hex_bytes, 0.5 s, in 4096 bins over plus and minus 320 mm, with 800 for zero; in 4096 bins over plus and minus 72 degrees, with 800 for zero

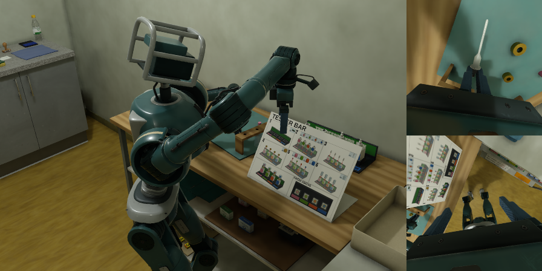R 226 628 1163, 0 100 0, -13 0 -99, 110. L 127 998 1753, 8 99 -7, 61 0 79, 11. Base. Camera 1073, -2 50 87, 100 4 0

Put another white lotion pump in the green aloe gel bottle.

8008008008008008000007198856B489F766BB0FFF800800800
